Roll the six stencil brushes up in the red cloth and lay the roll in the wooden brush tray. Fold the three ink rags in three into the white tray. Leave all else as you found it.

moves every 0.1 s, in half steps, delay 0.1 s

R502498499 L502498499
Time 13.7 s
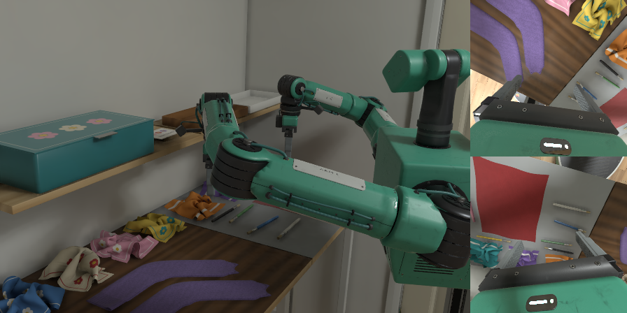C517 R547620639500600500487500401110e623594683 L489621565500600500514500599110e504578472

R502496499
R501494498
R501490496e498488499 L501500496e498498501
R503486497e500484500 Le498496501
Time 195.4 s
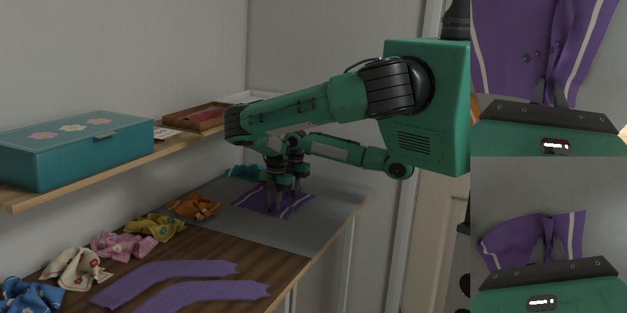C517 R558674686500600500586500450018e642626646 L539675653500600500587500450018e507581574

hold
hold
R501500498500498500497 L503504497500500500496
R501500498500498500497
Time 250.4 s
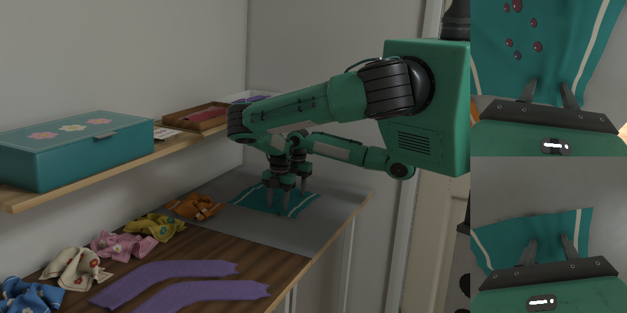C517 R561674688500600500587500450043e644627647 L542675655500600500586500450044e509580577

R502502499501500498500
hold
hold
R502502499500500500493 L501500498500500500490
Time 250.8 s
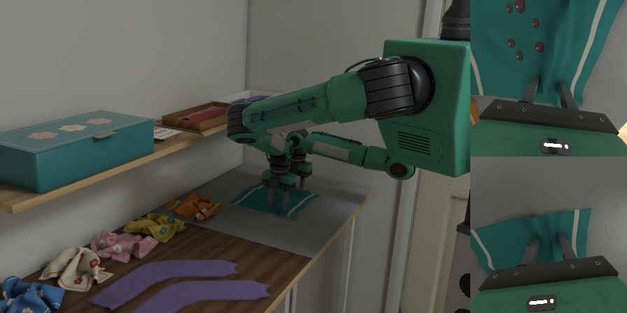C517 R561674689500600500587500450043e644627647 L542675655500600500586500450044e509580577

L501500498500500500490
L501500498500500500504
hold
R502502499498500499492 L501500498500500500490
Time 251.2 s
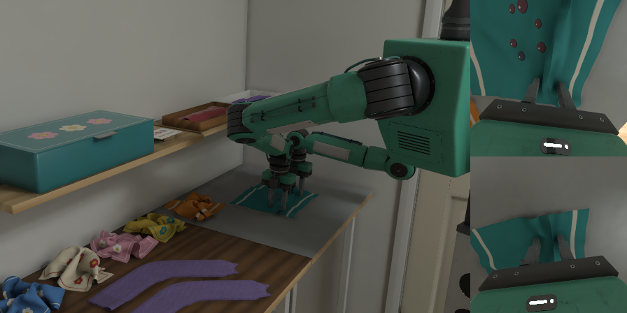C517 R561674689500600500587500450036e644627647 L542675655500600500586500450038e509580577

L501500498500500500490
hold
hold
R502502499501500498492 L502500499500500500492
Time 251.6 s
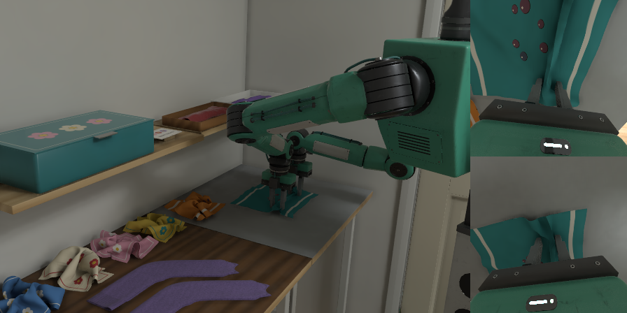C517 R561674689500600500587500450028e644627647 L542675655500600500586500450028e509580577

hold
hold
hold
R503502497500500500493 L500500500500500500493
hold
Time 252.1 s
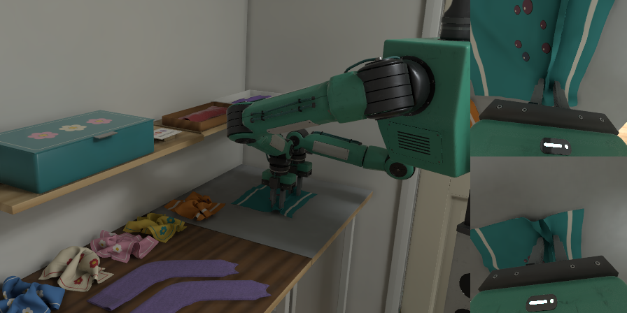C517 R561674689500600500587500450014e644627647 L542675655500600500586500450014e509580577

hold
R502502499500500500493 L501500498500500500494
R502502499500500500493
R502502499500500500503 L502500499500500500504
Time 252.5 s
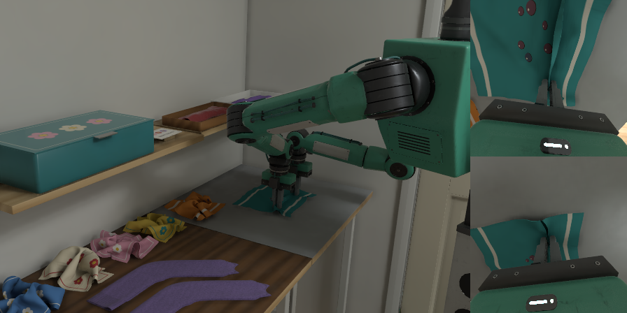C517 R561674688500600500587500450006e644627647 L542675655500600500586500450005e509580577

R502502499500500500495 L502500499500500500495
hold
hold
hold
